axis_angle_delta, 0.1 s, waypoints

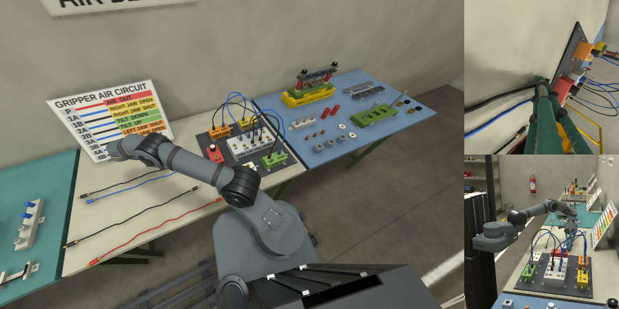R 505 289 19, 15 -72 -67, 91 -16 37, 12. Base. Head -13 55. Camera 10 153 710, 56 -13 -82, -22 -98 0

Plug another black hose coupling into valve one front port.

position: -0.1 -0.5 1.5; rotation: 0.74 -0.37 -0.56 7.5; gripper: 0.0
base: 0.0 0.0 0.0
head: 0.2 0.0
